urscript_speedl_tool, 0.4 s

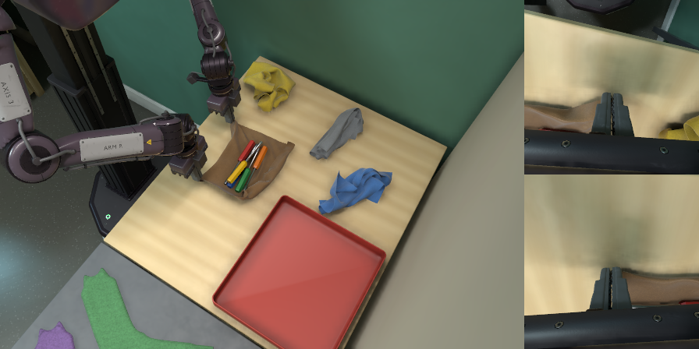R -156 1126 617, 13 99 -8, 42 2 91, 2. L -72 1128 814, 13 99 -9, 42 2 91, 2. Base. Camera 1957, 2 88 48, 100 -2 0

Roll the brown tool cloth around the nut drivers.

speedl(in_tool([0.026, 0.002, -0.006, -0.01, 0.10, 0.05]), a=5) # right
rq_move(255) # right
speedl(in_tool([0.014, 0.004, -0.005, -0.01, 0.10, 0.04]), a=5) # left
rq_move(255) # left
set_base([0.000, 0.000, 0.000])
